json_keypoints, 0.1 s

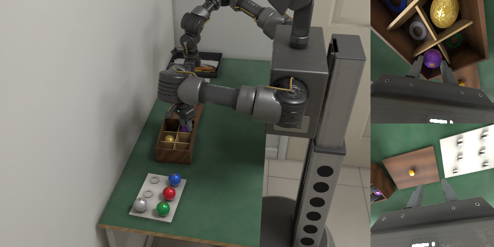R 496 -270 153, 0 0 -100, 2 -100 0, 45. L 469 -21 65, -9 -10 -99, 76 -65 0, 44. Base. Camera 140 1292 1120, 19 -77 -61, -98 -22 -4
{"right": {"points": [495.8, -269.9, 273.1, 495.8, -237.5, 153.1, 496.8, -302.5, 153.1]}, "left": {"points": [479.8, -8.7, 184.1, 493.0, -41.9, 65.2, 444.6, -0.4, 65.3]}, "base": [0.0, 0.0, 0.000]}

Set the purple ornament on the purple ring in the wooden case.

{"right": {"points": [495.8, -269.7, 273.2, 495.7, -237.3, 153.1, 496.7, -302.3, 153.2]}, "left": {"points": [479.5, -8.6, 180.3, 492.0, -41.3, 61.4, 444.9, -0.9, 61.5]}}
